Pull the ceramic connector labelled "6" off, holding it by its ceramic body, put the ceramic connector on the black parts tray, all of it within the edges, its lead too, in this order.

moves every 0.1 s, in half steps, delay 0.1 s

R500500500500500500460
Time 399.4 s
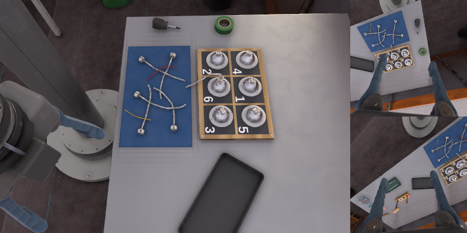C566 R458596268500600500545500589124e378527243 L511596383500600500545500589124e493503459

R507504508500498500460
R518508519500496497460
R532516537501492496500
R545524553501488496460
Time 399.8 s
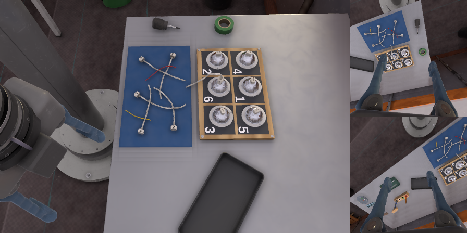C566 R460597270501600500544500590092e380528243 L511596383500600500545500589124e493503459

R558532568501486493460
R571536578499482492460
R578540589500482490460
R581544594500480490460
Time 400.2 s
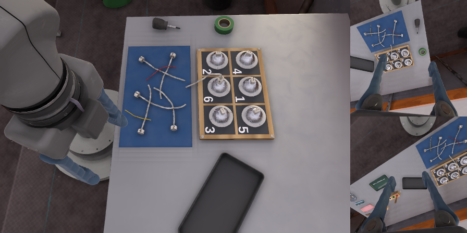C566 R470603281504600500536498593071e389530247 L511596383500600500545500589124e493503459

R583548595501480488500
R584548597501478488500
R583548595500478487500
R583550595499480489500
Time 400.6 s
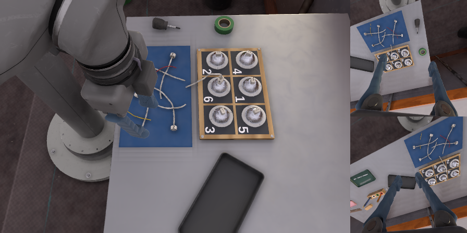C566 R484611297509600501524496597041e404536254 L511596383500600500545500589124e493503459

R583552595499480489500
R581554594499480489500
R581556594500480487500
R581556591498480486500
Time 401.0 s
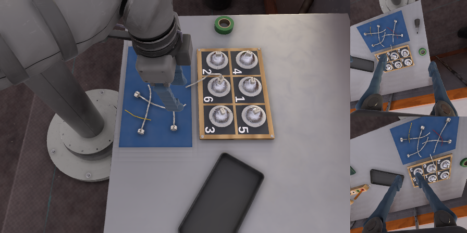C566 R498619313514599502512496599041e417544266 L511596383500600500545500589124e493503459

R581560591498480486500
R579562590497478488500
R575566586497480488500
R571568581497480488500
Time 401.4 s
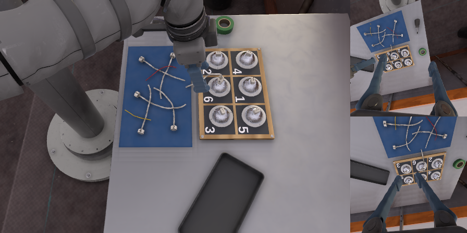C566 R512630329520598503500497600041e428554279 L511596383500600500545500589124e493503459

R565570573496482489500
R558568563496484489500
R546564551497488490500
R536558538498492493500
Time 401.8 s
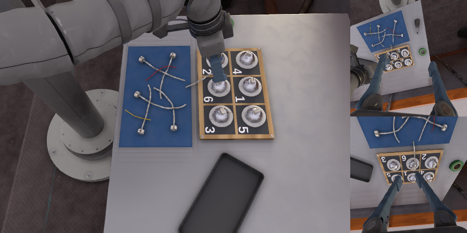C566 R521640340524597504490499600041e435564295 L511596383500600500545500589124e493503459

R526550525499494494500
R519540518
R511528509
hold
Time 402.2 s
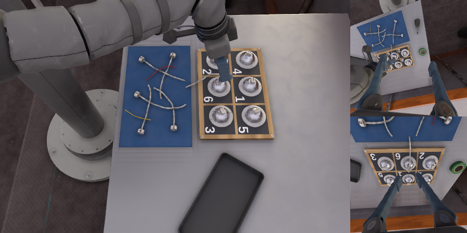C566 R527649346527596504486499599041e436570305 L511596383500600500545500589124e493503459

hold
hold
R502506501
R503528502
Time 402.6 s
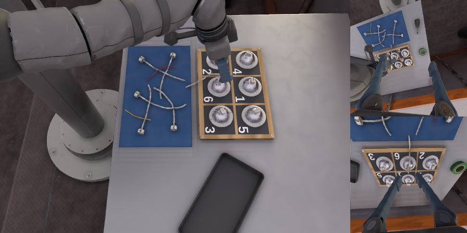C566 R527650346527596504486500599041e436571306 L511596383500600500545500589124e493503459

R505554504
R505564504
R503558502
R502542501
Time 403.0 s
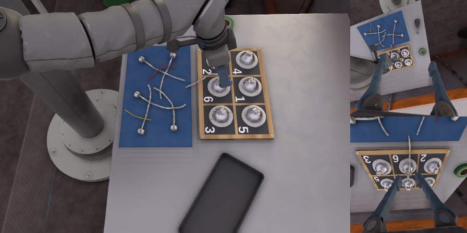C566 R528659347527596504486499599041e436575310 L511596383500600500545500589124e493503459

R500528500
hold
R500506500
hold
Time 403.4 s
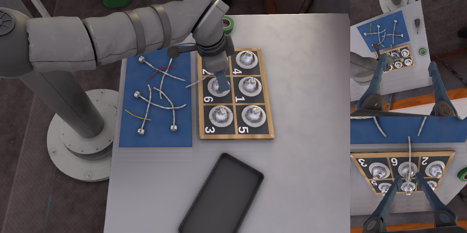C566 R528663347527596504486500599041e436579313 L511596383500600500545500589124e493503459

R500500500500500500460
R500500500
hold
hold
hold
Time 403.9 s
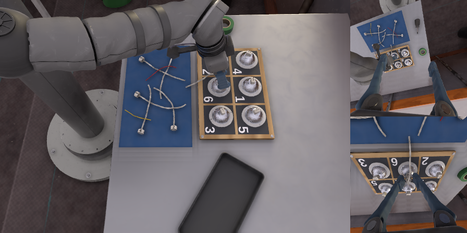C566 R528663347527596504486500599018e436579313 L511596383500600500545500589124e493503459

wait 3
R500500500500500500510
R500500500500500500509
hold
hold
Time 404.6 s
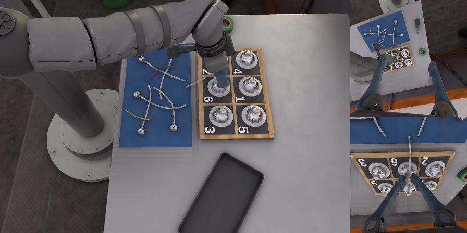C566 R528663347527596504486500599017e436579313 L511596383500600500545500589124e493503459

hold
hold
R500500500498508499500
R500498500499520494500
R500498500501530493500
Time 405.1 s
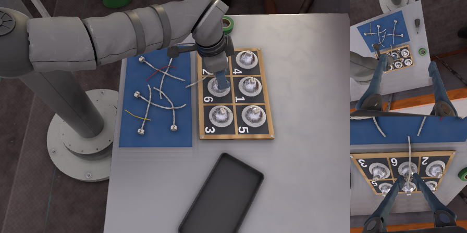C566 R528663347527596504487500599026e436579313 L511596383500600500545500589124e493503460

R501498498500536490500e501488488
R502498497499534492500
R501498498501530493500
R500500497501520496500
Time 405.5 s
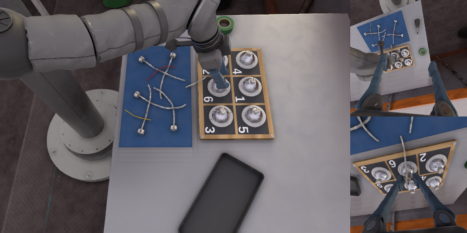C566 R528663347533594497508500600026e436578311 L511596383500600500545500589124e493503460

R498500499500512497500
hold
hold
R500500500500500500474
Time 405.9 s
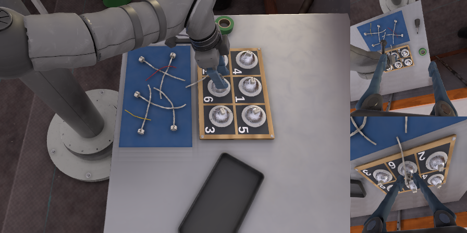C566 R528663347534594495515500599026e436577311 L511596383500600500545500589124e493503459

hold
hold
hold
hold
hold
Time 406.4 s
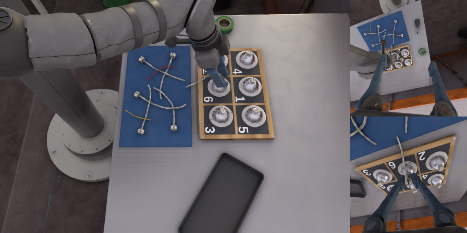C566 R528663347534594495515500599017e436577311 L511596383500600500545500589124e493503459

hold
hold
R502498501
R502496501
R502492501
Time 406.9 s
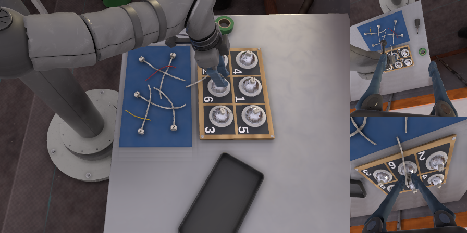C566 R528663347534594495515500599016e436577311 L511596383500600500545500589124e493503459

R502488501
R502484501
R502480501
R502476501
R502480501
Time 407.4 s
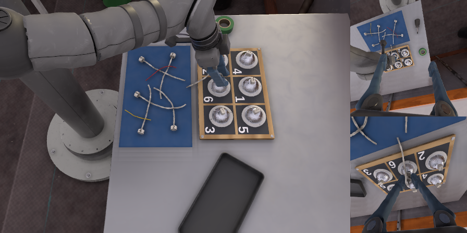C566 R528662347534594495515500599015e436576310 L511596383500600500545500589124e493503459

R498488499
R498486499
R498486499
R500486500
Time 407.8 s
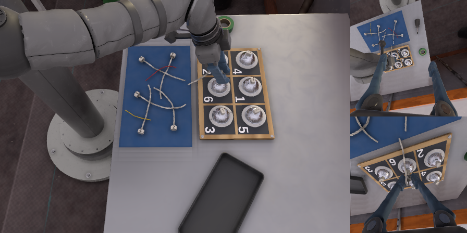C566 R528658347534594495515500599015e436575309 L511596383500600500545500589124e493503460

R500490500
hold
R500498500
hold
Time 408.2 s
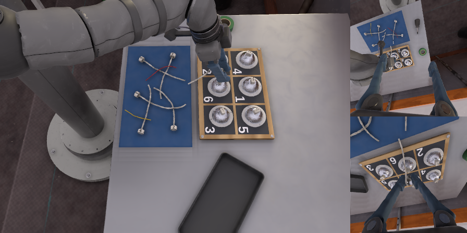C566 R528657347534594495515500599015e437573308 L511596383500600500545500589124e493503459

hold
hold
R500482497
R499462492500498500500
R500438480498492499500
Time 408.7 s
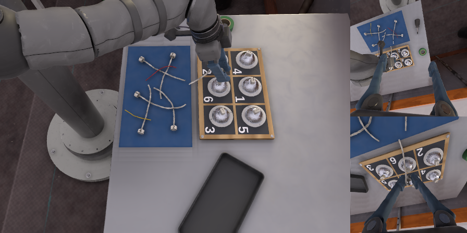C566 R528656347534594495515500599015e437573308 L511596383500600500545500589124e493503459

R499426466498482499500e496452444
R496424441497472498500
R495430412495462496500
R493452388495458493500
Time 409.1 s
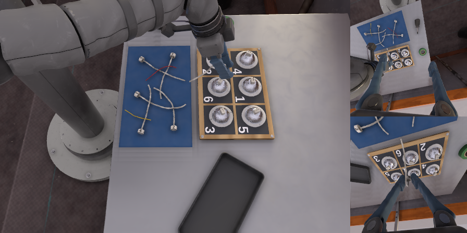C566 R528645341536593497507501600015e436566299 L511596383500600500545500589124e493504460

R493474375493456492500
R493492370495456491500
R494498368493454489500
R492500367491454488500
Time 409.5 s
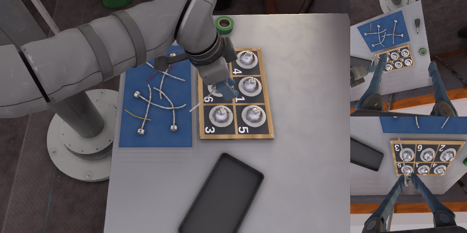C566 R527639324539592502485504599015e428565281 L511596383500600500545500589124e493504460

R492502367491456488500
R493510370490458487500
R493516375490460487500
R493522385490462487500e457526461
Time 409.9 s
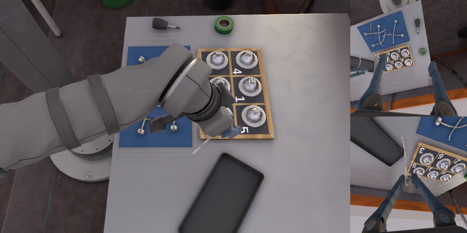C566 R525639299544589510457511590015e418569268 L511596383500600500545500589124e493504460

R493522398491466488500
R495524415493472489500
R497522429493476489500
R498520445493482492500
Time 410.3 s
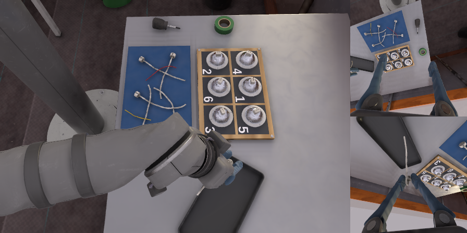C566 R524642283547587515442518579015e411574262 L511596383500600500545500589124e493504460

R496514459495486493500
R498508476
hold
hold
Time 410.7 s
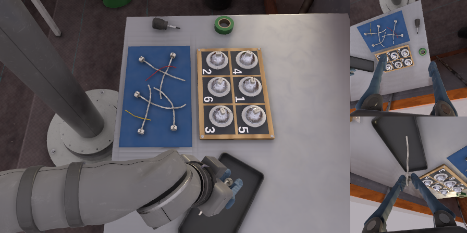C566 R524645274549585517435523572015e409577262 L511596383500600500545500589124e493503460

hold
hold
hold
R506506492
R514516485
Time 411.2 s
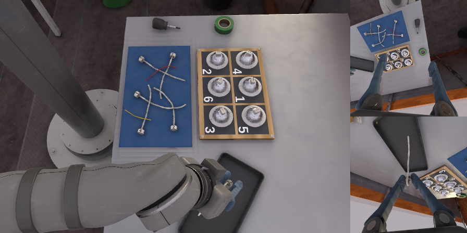C566 R524645273549585517434524572015e409577262 L511596383500600500545500589124e493503459

R515532484
R516546490
R513558503
R515566520
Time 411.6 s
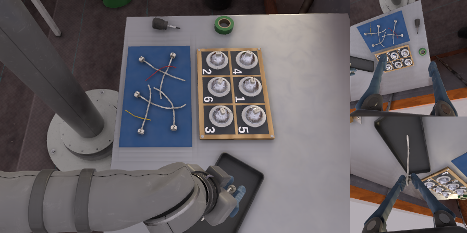C566 R526650271549585518434523572015e412579265 L511596383500600500545500589124e493503459

R518564529
R519560535
R518554532
R515548530
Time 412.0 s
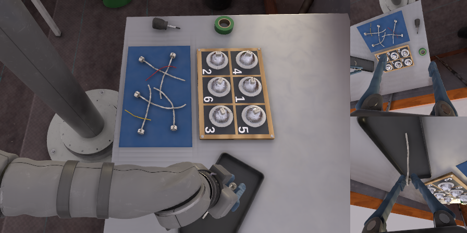C566 R528659274549585518434523571015e416585273 L511596383500600500545500589124e493503459

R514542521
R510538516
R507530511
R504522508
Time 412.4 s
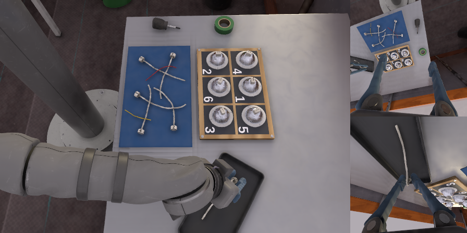C566 R531667279549585517434523572015e420588281 L511596383500600500545500589124e493503459

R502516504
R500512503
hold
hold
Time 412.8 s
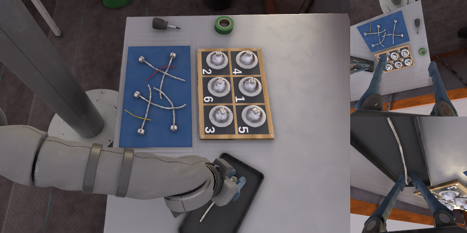C566 R532671280549585517434524572015e422589285 L511596383500600500545500589124e493503459

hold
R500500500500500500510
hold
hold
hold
